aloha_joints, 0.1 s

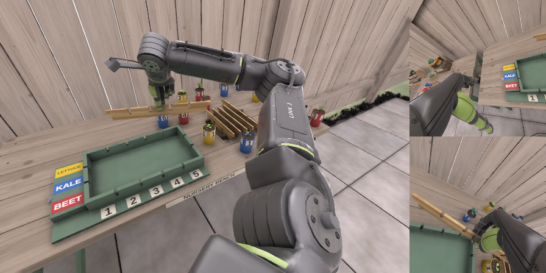R joints 128 73 -112 104 66 -91 75, 477 -463 992, 3 -1 -100, 66 -75 3, 1, tips 16 39 124, 22 54 124, 5 54 124, -10 40 66, -22 39 60. L joints 127 13 -83 94 90 -97 81, 426 -30 1124, 0 0 -100, -100 0 0, 96, tips 15 12 123, 21 -106 124, 4 -106 125, -13 -107 122, -28 -104 102. Torso joints 305. Base. Head -59 38. Camera 66 -77 1287, 41 -67 -61, -85 -52 0
[2.212, 0.228, -1.449, 1.643, 1.575, -1.692, 1.416, 1.00, 0.015, 0.012, 0.123, 0.021, -0.106, 0.124, 0.004, -0.106, 0.125, -0.013, -0.107, 0.122, -0.028, -0.104, 0.102, 2.227, 1.276, -1.958, 1.814, 1.152, -1.586, 1.304, 0.01, 0.016, 0.039, 0.124, 0.022, 0.054, 0.124, 0.005, 0.054, 0.124, -0.010, 0.040, 0.066, -0.022, 0.039, 0.060, 0.305, 0.000, 0.000, 0.000, -1.025, 0.659]

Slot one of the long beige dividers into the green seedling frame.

[2.211, 0.228, -1.449, 1.643, 1.575, -1.692, 1.417, 1.00, 0.015, 0.012, 0.123, 0.021, -0.106, 0.124, 0.004, -0.106, 0.125, -0.013, -0.107, 0.122, -0.028, -0.104, 0.102, 2.237, 1.216, -1.980, 1.882, 1.190, -1.517, 1.308, 0.00, 0.016, 0.056, 0.117, 0.021, 0.045, 0.120, 0.005, 0.046, 0.119, -0.010, 0.040, 0.067, -0.020, 0.039, 0.060, 0.306, 0.000, 0.000, 0.000, -1.025, 0.659]
